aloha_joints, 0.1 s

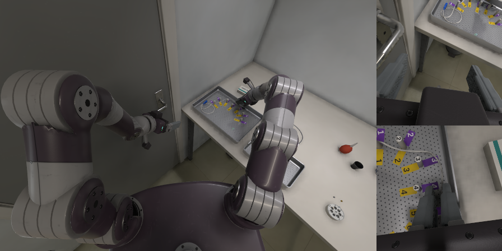R joints 28 65 2 69 51 34 72, 627 -383 51, 49 23 -84, 59 -79 13, 12. L joints -8 3 33 126 -46 -37 21, 432 37 189, 57 -52 -64, -63 -77 7, 94. Torso joints 752. Camera 14 -9 755, 55 -6 -83, -10 -99 0
[-0.141, 0.059, 0.580, 2.202, -0.802, -0.651, 0.368, 1.00, 0.490, 1.136, 0.034, 1.205, 0.892, 0.586, 1.252, 0.13, 0.752]

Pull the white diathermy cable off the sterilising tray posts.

[-0.140, 0.059, 0.580, 2.202, -0.803, -0.651, 0.368, 1.00, 0.483, 1.180, 0.041, 1.168, 0.917, 0.570, 1.231, 0.13, 0.752]
